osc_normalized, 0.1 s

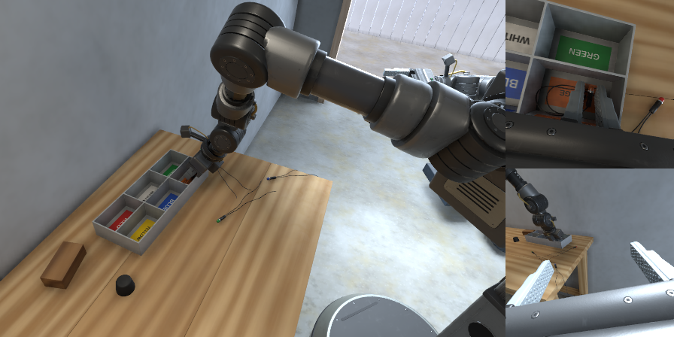R 464 -17 256, 45 89 -7, 88 -43 22, 110. L 541 574 24, 40 35 -85, 65 -76 0, 16. Camera -147 774 673, 65 -38 -66, -43 -90 10

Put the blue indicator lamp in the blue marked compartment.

[0.000, 0.000, 0.000, 0.000, 0.000, 0.000, -1.00, -0.002, -0.005, 0.029, 0.000, 0.000, 0.000, 0.71]
